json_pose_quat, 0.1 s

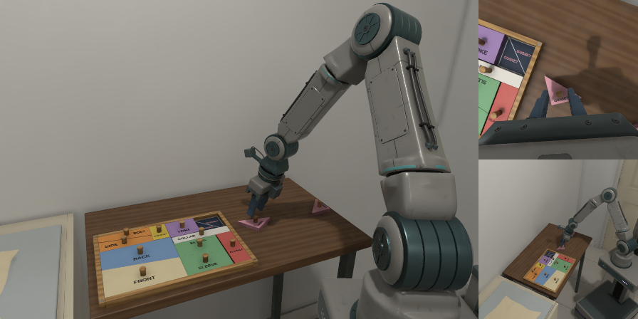R 289 -440 56, 25 -21 -94, -64 -77 0, 36. Base. Camera 340 449 554, 0 -93 -36, -100 -1 2
{"arm": {"position": [0.289, -0.440, 0.056], "rotation": [0.058, 0.928, -0.335, 0.156], "gripper": 0.036}, "base": [0.000, 0.000, 0.000]}

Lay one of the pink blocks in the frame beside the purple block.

{"arm": {"position": [0.288, -0.440, 0.054], "rotation": [0.058, 0.927, -0.336, 0.155]}}
